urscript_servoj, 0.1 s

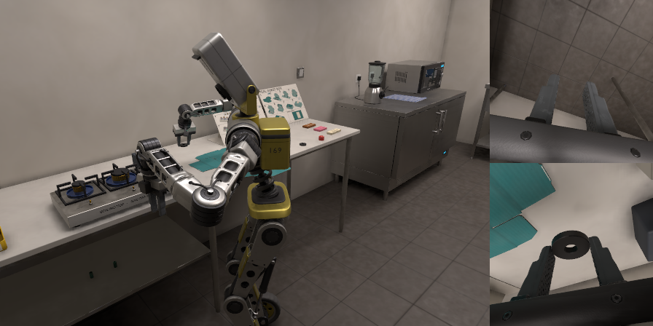R joints 79 90 -81 117 -115 88 -88, 376 -482 128, 18 -37 -91, 90 44 0, 42. L joints 56 72 -42 128 91 -108 102, 332 300 163, 0 0 -100, -77 63 0, 30. Torso joints 437. Base. Camera 48 1255 702, 0 -93 -37, -100 1 -3
servoj([1.3770, 1.5631, -1.4178, 2.0363, -2.0123, 1.5415, -1.5419]) # right
rq_move(157) # right
servoj([0.9688, 1.2591, -0.7350, 2.2259, 1.5854, -1.8800, 1.7804]) # left
rq_move(185) # left
set_torso([0.437])
set_base([0.000, 0.000, 0.0000])

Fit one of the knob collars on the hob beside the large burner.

servoj([1.4478, 1.4643, -1.4358, 2.0891, -1.9932, 1.6007, -1.5365]) # right
rq_move(180) # right
servoj([0.9613, 1.2586, -0.7285, 2.2259, 1.5833, -1.8800, 1.7792]) # left
set_base([0.000, 0.000, 0.0004])
